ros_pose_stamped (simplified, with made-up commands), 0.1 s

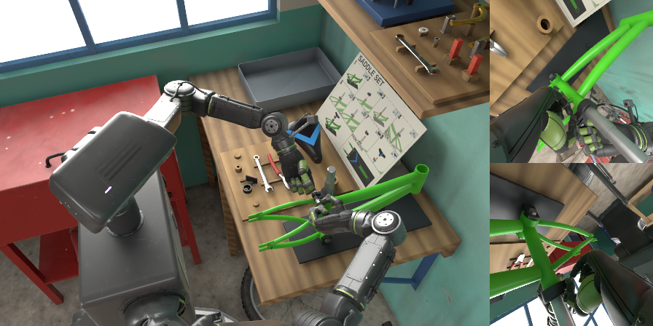R 474 114 992, -11 99 -8, -78 -13 -61, 2, tips 17 34 106, 18 59 108, 6 44 66, -10 40 59, -22 41 54. L 475 140 989, 1 -99 -11, -33 -11 94, 2, tips 17 -33 107, 19 -57 108, 6 -44 68, -10 -42 60, -22 -40 55. Base. Camera 153 -462 1898, 14 64 -75, 96 -28 -5
right_pose: {position: {x: 0.4737, y: 0.1138, z: 0.9918}, orientation: {x: -0.676, y: 0.288, z: 0.331, w: 0.592}}
right_gripper: {position: 0.0019}
right_thumb: {thumb_x: 0.0171, thumb_y: 0.0342, thumb_z: 0.1059}
right_index: {index_x: 0.0182, index_y: 0.0586, index_z: 0.1083}
right_middle: {middle_x: 0.0060, middle_y: 0.0436, middle_z: 0.0658}
right_ring: {ring_x: -0.0098, ring_y: 0.0399, ring_z: 0.0591}
right_little: {little_x: -0.0215, little_y: 0.0408, little_z: 0.0535}
left_pose: {position: {x: 0.4749, y: 0.1401, z: 0.9893}, orientation: {x: 0.735, y: -0.119, z: 0.115, w: 0.658}}
left_gripper: {position: 0.0020}
left_thumb: {thumb_x: 0.0174, thumb_y: -0.0334, thumb_z: 0.1068}
left_index: {index_x: 0.0188, index_y: -0.0570, index_z: 0.1077}
left_middle: {middle_x: 0.0064, middle_y: -0.0437, middle_z: 0.0676}
left_ring: {ring_x: -0.0097, ring_y: -0.0417, ring_z: 0.0605}
left_little: {little_x: -0.0217, little_y: -0.0405, little_z: 0.0547}
base: {forward: 0.0000, left: 0.0000, turn_left: 0.000}

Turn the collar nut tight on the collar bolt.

right_pose: {position: {x: 0.4737, y: 0.1132, z: 0.9920}, orientation: {x: -0.680, y: 0.280, z: 0.322, w: 0.596}}
right_gripper: {position: 0.0071}
right_thumb: {thumb_x: 0.0171, thumb_y: 0.0302, thumb_z: 0.1064}
right_index: {index_x: 0.0183, index_y: 0.0608, index_z: 0.1084}
right_middle: {middle_x: 0.0057, middle_y: 0.0437, middle_z: 0.0665}
right_ring: {ring_x: -0.0099, ring_y: 0.0397, ring_z: 0.0597}
right_little: {little_x: -0.0205, little_y: 0.0408, little_z: 0.0535}
left_pose: {position: {x: 0.4750, y: 0.1394, z: 0.9892}, orientation: {x: 0.735, y: -0.119, z: 0.115, w: 0.657}}
left_gripper: {position: 0.0000}
left_thumb: {thumb_x: 0.0176, thumb_y: -0.0358, thumb_z: 0.1063}
left_index: {index_x: 0.0194, index_y: -0.0539, index_z: 0.1056}
left_middle: {middle_x: 0.0063, middle_y: -0.0438, middle_z: 0.0670}
left_ring: {ring_x: -0.0097, ring_y: -0.0417, ring_z: 0.0606}
left_little: {little_x: -0.0214, little_y: -0.0405, little_z: 0.0548}
base: {forward: 0.0000, left: 0.0002, turn_left: 0.000}
